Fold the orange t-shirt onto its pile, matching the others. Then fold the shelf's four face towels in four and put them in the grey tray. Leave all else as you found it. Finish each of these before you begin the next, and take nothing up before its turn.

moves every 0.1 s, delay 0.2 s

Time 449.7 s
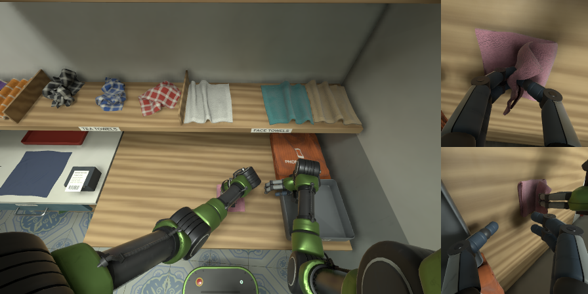C554 R559718342439579504421439506055t500464645i512535647m488535647e558656257 L513737345504600508400504501000t500508645i512495647m488495647e478642282 E500554

L499500499
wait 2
L501499499501500500500
L504500498
L507500498502500499500
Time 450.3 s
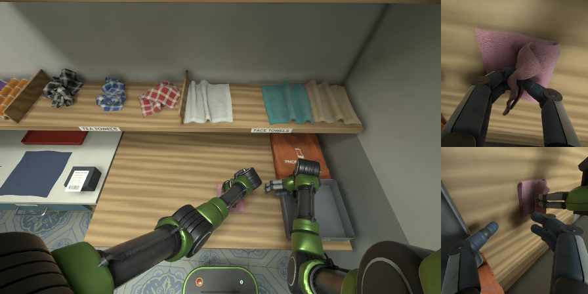C555 R559721342439579504421439506055t500464645i512535647m488535647e557658257 L513740345503600508400503501000t500508645i512495647m488495647e478644282 E500554

L509501497503500498500
L511501498504500498500
L512502497503500498500
L510502498503500498500
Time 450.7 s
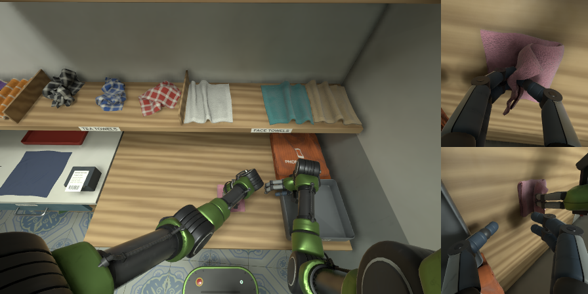C554 R559718342439579504421439506055t500464645i512535647m488535647e558656257 L516738344505599511400505501000t500508645i512495647m488495647e479641282 E500554

L508501498
hold
L502500499
hold
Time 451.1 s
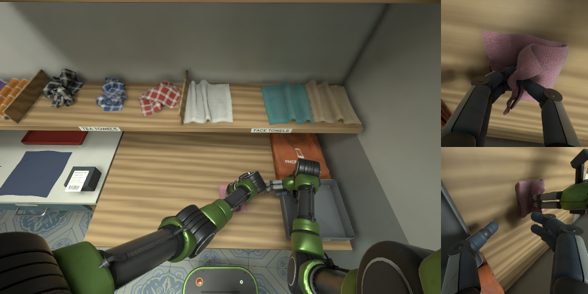C555 R559721342439579504421439506055t500464645i512535647m488535647e557658257 L519741344506599513400506501000t500508645i512495647m488495647e481643282 E500554

hold
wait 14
R501499499 L499499499500501499500
R504498499 Lt500473483i500521487m500521487
R506497499 Lt500493495i500502496m500502496
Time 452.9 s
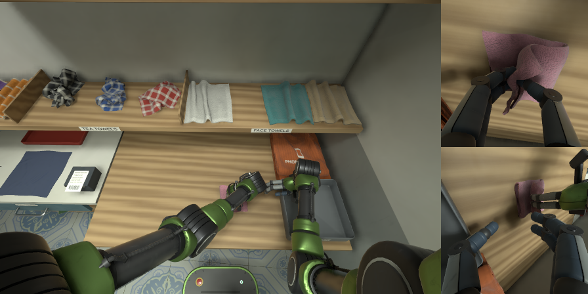C555 R559721342439579504421439506055t500464645i512535647m488535647e557658257 L519742344506599513400506501000t500508645i512495647m488495647e481642282 E500554

R507497499 L499499499500500499500t500513500i500484499m500484499
R507497499 L500498499500500498500t500518501i500480500m500480500
R507498499 L502498499t500521502i500479501m500479500
R507498499 L504497499500500497500t500512501i500489501m500488501
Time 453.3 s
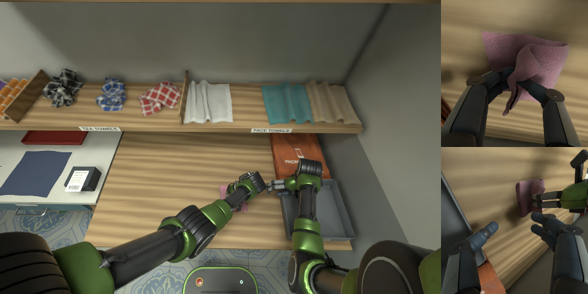C555 R561720342439579504421439506055t500464645i512535647m488535647e558658257 L519742344507599513400507502007t500513644i512489645m488488646e480643282 E500554

R507497499 L507497499500501496500t500503501i500497501m500496501
R507497499 L510496499500501494500m500501500
R506497499 L511496499500501494500t500498500i500501500m500502500
R506497499 L512495498500501493500
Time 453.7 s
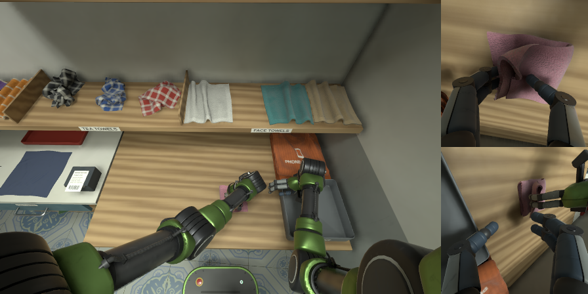C555 R563719342439579504421439506055t500464645i512535647m488535647e558658258 L521741344512599513401511502036t500527646i512474647m488473647e479644281 E500554

R507498499 L512495498500501493500
R507498499 L512494498500501493500
R507498499 L511493499500501494500
L510490499500501494500
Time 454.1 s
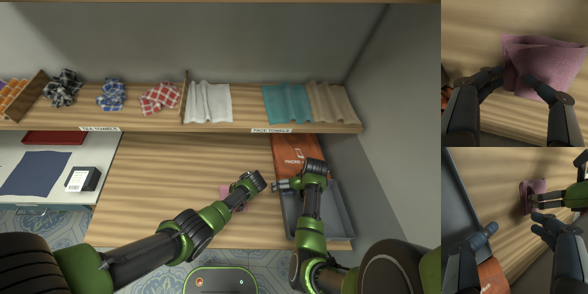C555 R566719342439579504421439506055t500464645i512535647m488535647e559658259 L525739344519597512402519503034t500526645i512475646m488475647e478645279 E500554

R502498499 L509488499500500495500
L506485499500500496500
L504482499
L500478499
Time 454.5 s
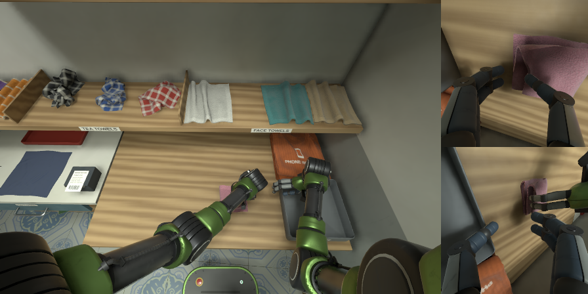C554 R568716342439579504421439506055t500464645i512535647m488535647e560655259 L529734344524596512403524504034t500526645i512475646m488475647e477644278 E500554

L497476499500500501500
L496481499
hold
hold
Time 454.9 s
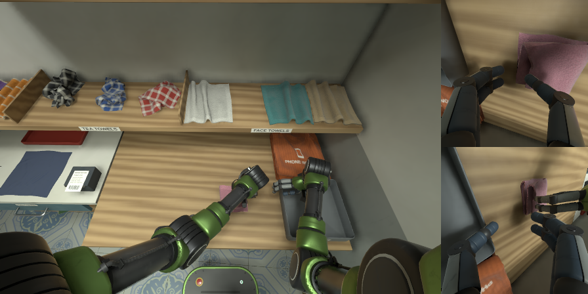C555 R567719342439579504421439506055t500464645i512535647m488535647e559658259 L529729344524596512403524504034t500526645i512475646m488475647e475648276 E500554

hold
hold
R498499499t500498500i500502500m500502500 L495497499500498498500t500505500i500496500m500496500
R497499499500500499500 L489494499499497496500t500513500i500487500m500487500
R495499500500500498500t500498500i500502500m500502500 L481490498497494493500t500521500i500479500m500479500
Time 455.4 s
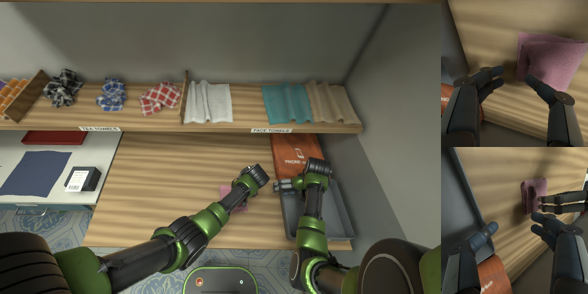C555 R567719342439579504421439506055t500464645i512535647m488535647e559658259 L529728344524596512403524504034t500526645i512475646m488475647e474648275 E500554

R492500500 L475487497496492491500t500518500i500481500m500481500
R489501500500500497500 L467484497495489488500
R486501500500500497500 L461483497494487486500
R483502501500500495500 L457482497495485486500
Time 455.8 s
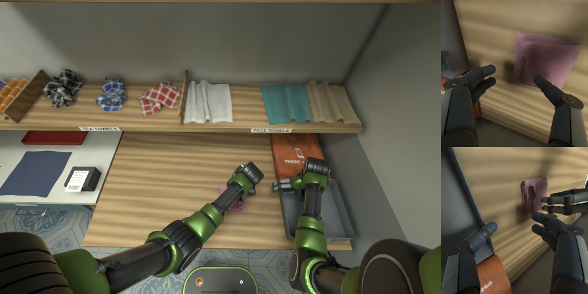C555 R566719343441580504420441506058t500462645i512537646m488537647e558658259 L523725343530595511405531496073t500546646i512456647m488456647e467652272 E500554

R480503501500499495500 L456483496497484486500
R477505502500499494500 L456484495500482487500
R473506502500499493500 L456486495503481488500
R470507502500499493500 L456487496505480489500
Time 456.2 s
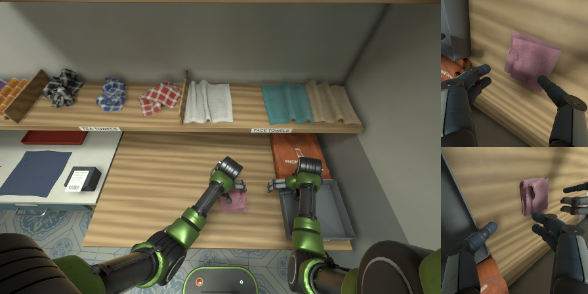C555 R562720343444583504417444506059t500462645i512537646m488537647e558658258 L512721343541590512412543482079t500548645i512453647m488453647e458655266 E500554

R467509502500498492500 L456488496505479490500
R465510502500498493500 L456488496505479490500
R465512502500498492500 L456488496505479490500
R466512502500498493500 L457488496506480490500
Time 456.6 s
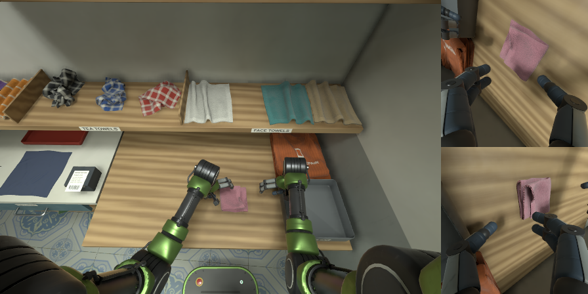C555 R552723344452588503413452504059t500462645i512537646m488537647e555658257 L497716342549583527425556464079t500548645i512452647m488452647e448659252 E500554

R468512502500498493500 L458487496506480490500
R470512501499498492500 L459486497506479491500
R473513501500499492500 L460485498507479492500
R475514501500499491500 L461485500507479493500
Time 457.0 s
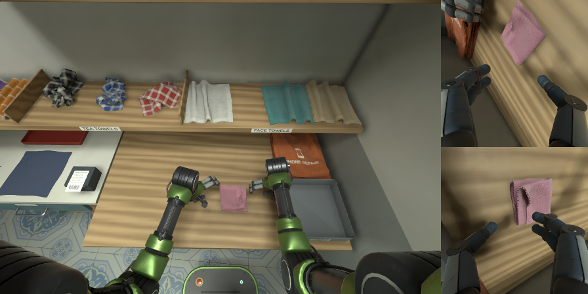C555 R543726345458591502409458503059t500462645i512537646m488537647e554658259 L485712342550576541440565454079t500548645i512452647m488452647e444659244 E500554

R477514501500499491500 L462484501508479494500
R478514502500499491500 L463482503508478495500
R479515501500499491500 L465482504508478495500
R482514501500499491500 L469483505507480496500
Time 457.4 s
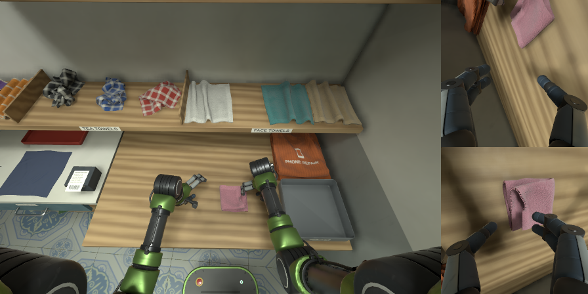C555 R534731346468595501405468502059t500462645i512537646m488537647e550657263 L471707342544568559459574446079t500548645i512452647m488452647e443659232 E500554

R485512500500499492500 L473485505507483496500
R489510500500499494500 L479488504505487497500
R492507500500500496500 L484490503504490498500
R496505499 L490493501
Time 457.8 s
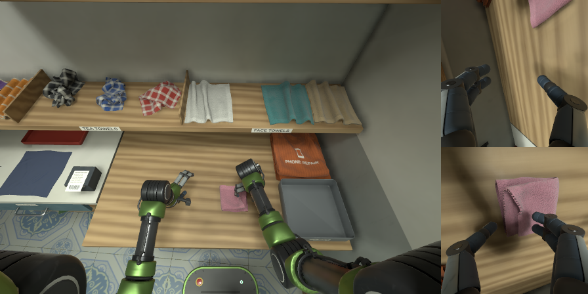C555 R528736346478597500403478501059t500462645i512537646m488537647e547656266 L460701344533560573475580445079t500548645i512452647m488452647e444658227 E500554

R498502499500500499500
L499498499501499500500
hold
hold
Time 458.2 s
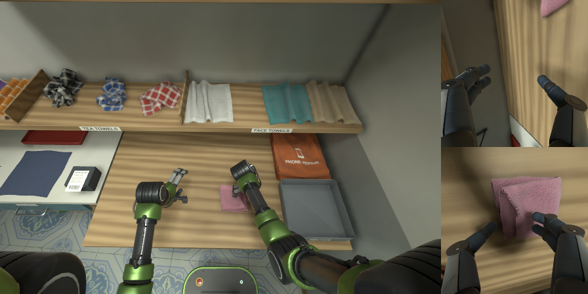C555 R527738346480598500402480501059t500462645i512537646m488537647e547656267 L457699345529558576480581445079t500548645i512452647m488452647e444658226 E500554

hold
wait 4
R500502499
R500506499500500499500
R500510499500500498500
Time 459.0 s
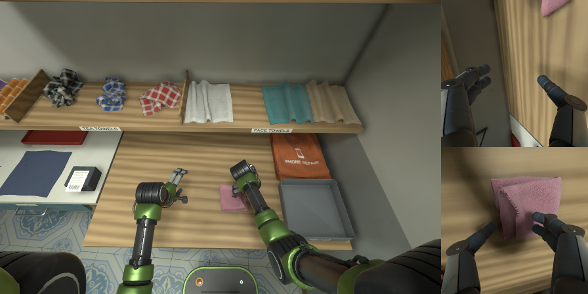C555 R527738346480598500402480500059t500462645i512537646m488537647e547656267 L457699345528558576480581446079t500548645i512452647m488452647e444658226 E500554

R500514499500500497500
R501516499500500497500
R501517499500500497500
R501514499
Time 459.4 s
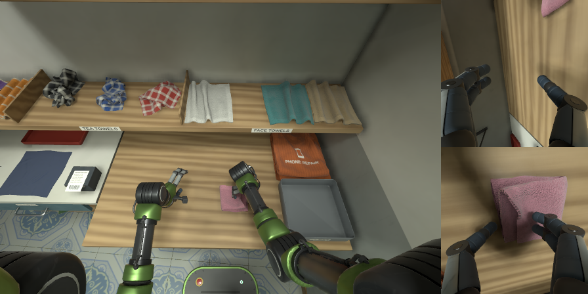C555 R527742346483599500401483501059t500462645i512537646m488537647e546655269 L457699345528558576480581446079t500548645i512452647m488452647e444658226 E500554

R500511499500500498500 L501499499
R500507500
hold
hold
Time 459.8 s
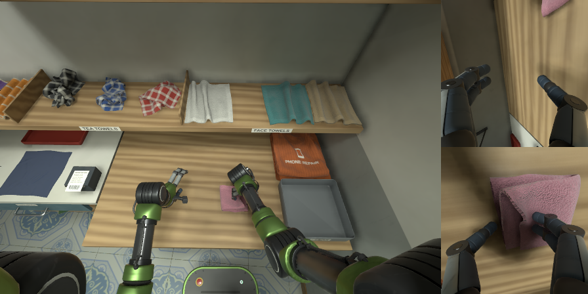C555 R527746346485599500401485501059t500462645i512537646m488537647e545655271 L457699345528558576480581446079t500548645i512452647m488452647e444658226 E500554

Rm500501500
Ri500501500
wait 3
R500501499
R500502499
hold
hold
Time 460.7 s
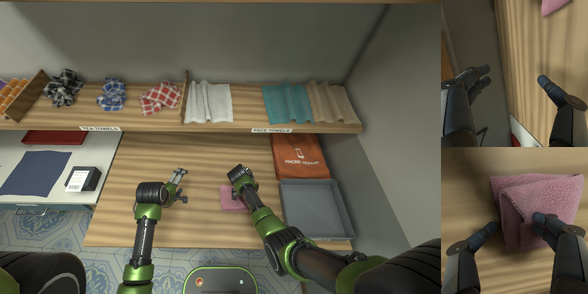C555 R527746347485599500401485500059t500462645i512538646m488538646e544654272 L457699345529558576480581446079t500548645i512452647m488452647e444658226 E500554

Ri500501501
R500501499
R500502499m500501501
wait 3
R499502499500500500500t500505500i500495500m500495500
R497501499501500502500
R495501499501500503500i500495500m500495500
R495501499500500503500t500505500i500495500m500495500
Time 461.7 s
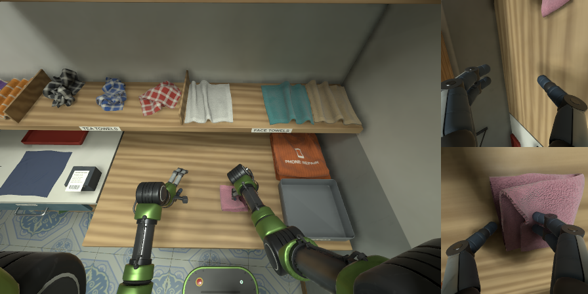C554 R527747347485599500401485500058t500462645i512537647m488537647e544654273 L457699345529558576480581446079t500548645i512452647m488452647e444658226 E500554

R496502499500500503500t500505500i500495500m500495500
R496502499500500503500i500495500m500495500
R496502499500500503500t500505500i500495500m500495500
R496502498500500504500i500495500m500495500
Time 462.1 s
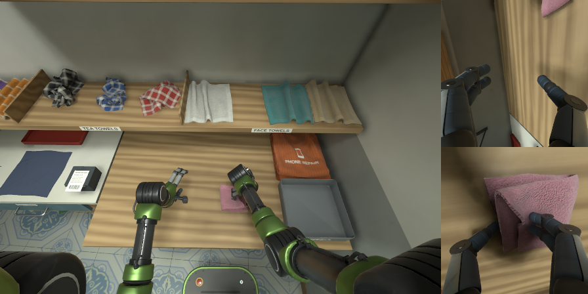C555 R525747347481598500402481500045t500469645i512531646m488531647e545655272 L457699345529558576480581446079t500548645i512452647m488452647e444658226 E500554

R496502498500500504500t500504500i500495500m500495500
R496502499500500505500t500504500i500495500m500495500
R496502499500500505500t500504500i500496500m500495500
R496502499500501506500t500504500i500496500m500495500
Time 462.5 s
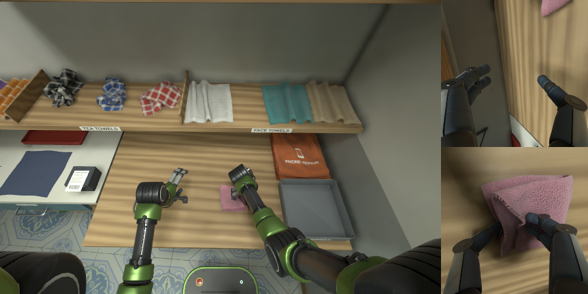C554 R524747347477597500403477500036t500473645i512525646m488525646e545655271 L457699345529558576480581446079t500548645i512452647m488452647e444658226 E500554

R496501499500500507500t500504500i500496500m500496500
R496501499500500508500t500504500i500496500m500496500
R496502499500500510500t500504500i500496500m500496500
R497502499500500511500t500504500i500496500m500496500
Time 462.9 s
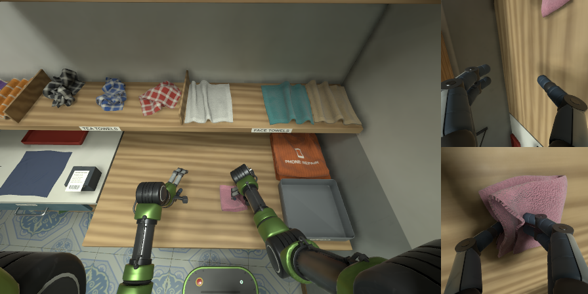C554 R522746347471596500404471500027t500477645i512521646m488520646e546655271 L457699345529558576480581446079t500548645i512452647m488452647e444658226 E500554

R498501498500500510500t500504500i500496500m500496500
R498501498500500507500i500496500m500496500
Rt500503500i500495500m500495500
Rt500504501i500495500m500495500
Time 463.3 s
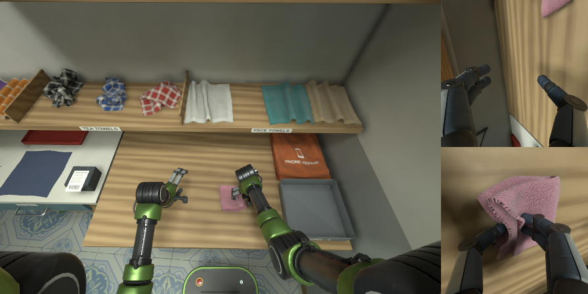C555 R521746347461592500408461500020t500481645i512518647m488517646e548656269 L457699345528558576480581446079t500548645i512452647m488452647e444658226 E500554

R499502498t500499501i500494500m500495500
Ri500493499m500494499
Ri500493499m500493499
Rt500499500i500492499m500493499
Ri500497499m500493499
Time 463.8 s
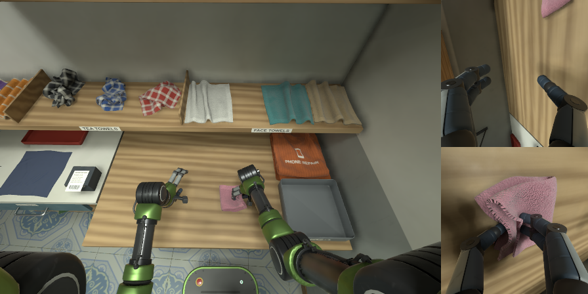C555 R521746347459591501409459500017t500481646i512515648m488513648e548656269 L457699345529558576480582446079t500548645i512452647m488452647e444658226 E500554

Rt500501500i500496499m500497499
Rt500508497i500491496m500492496
Rt500515494i500485494m500486494
Rt500520492i500481492m500482492
hold
R501502498i500483493
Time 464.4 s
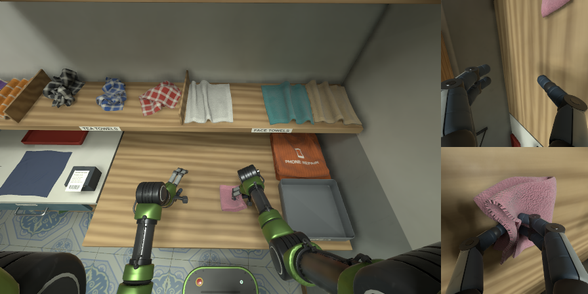C555 R521746347459591500409459500010t500485643i512513647m488512647e548656269 L457699345529558576480581446079t500548645i512452647m488452647e444658226 E500554

hold
R501499498500500500500
R500495498500500501500
R500488497500500503500
R499480497500500505500
R499471498500500507500
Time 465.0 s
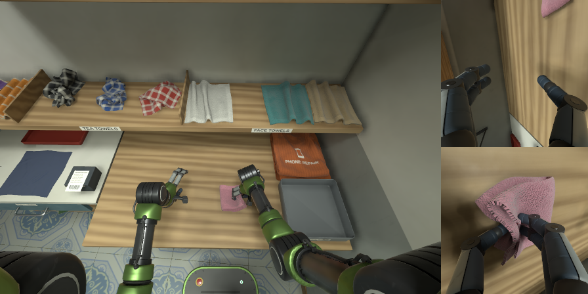C555 R521746347458591500409458500009t500486643i512513647m488511647e548656268 L457699345529558576480581446079t500548645i512452647m488452647e444658226 E500554

R500462498500500509500
R502457499500500511500
R504454499500500512500
R507456499500500512500
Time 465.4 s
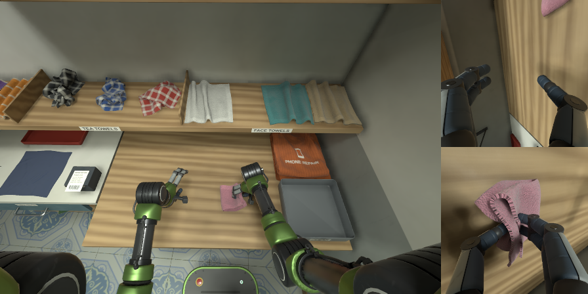C555 R520736346451587501413451500009t500486643i512512647m488511647e550657264 L457699345529558576480581446079t500548645i512452647m488452647e444658226 E500554

R510459499500500512500
R510468499500500509500
R507480499t500514494
R503490499
